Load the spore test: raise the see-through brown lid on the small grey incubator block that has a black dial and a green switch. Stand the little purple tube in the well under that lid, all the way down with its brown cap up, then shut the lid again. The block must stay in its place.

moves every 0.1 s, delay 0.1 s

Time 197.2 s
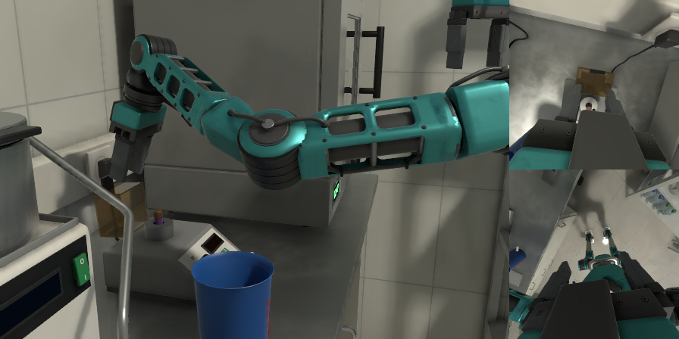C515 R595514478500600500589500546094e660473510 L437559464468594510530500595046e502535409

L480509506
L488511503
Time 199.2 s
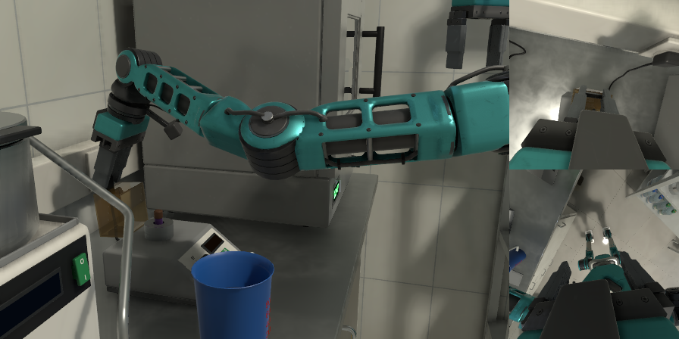C515 R595514478500600500589500546094e660473510 L429563466462592512530500595029e503535413

L538492489502500505500
L542500487502500505500
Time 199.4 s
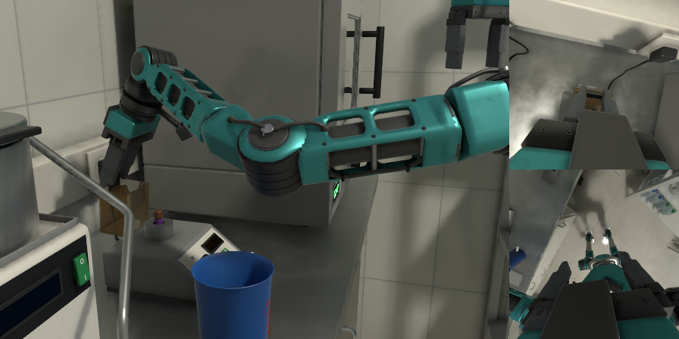C515 R595514478500600500589500546094e660473510 L436560464455588514530500595030e503539399

L544508487502500506500
L543517487502500506500
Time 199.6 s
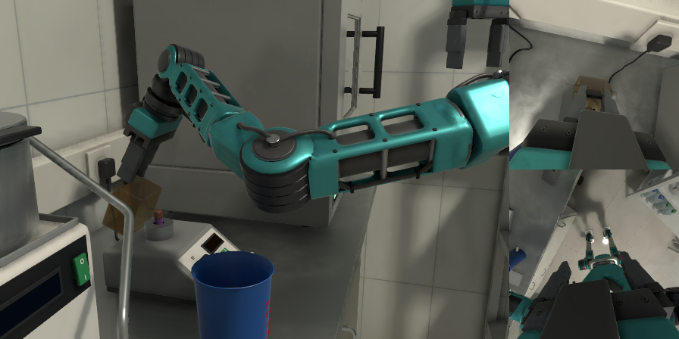C515 R595514478500600500589500546094e660473510 L445559461450585516530500595030e504537388

L540525488502500506500
L532530491501500504500
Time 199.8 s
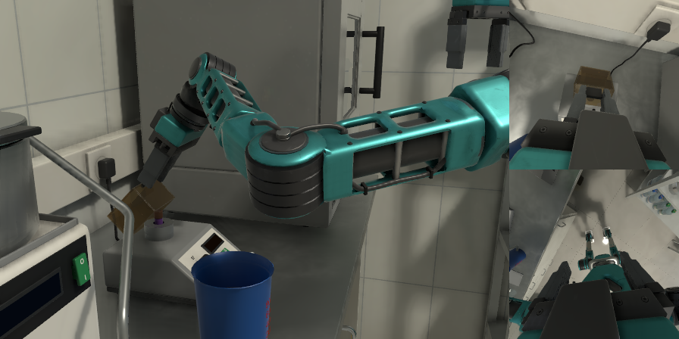C515 R595514478500600500589500546094e660473510 L452561459445582517530500596030e505535382

L524530493501500503500
L516526496500500501500
